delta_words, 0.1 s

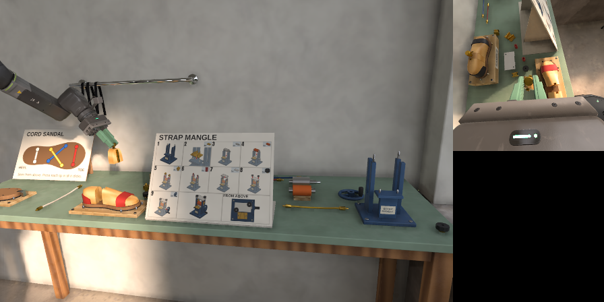R -450 234 1103, 63 76 -16, -24 0 -97, 19. Base. Camera 458, -1 25 97, 100 5 0

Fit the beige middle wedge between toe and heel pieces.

R left 24 down 12 near 26 ccw 4 close 18 B500500500
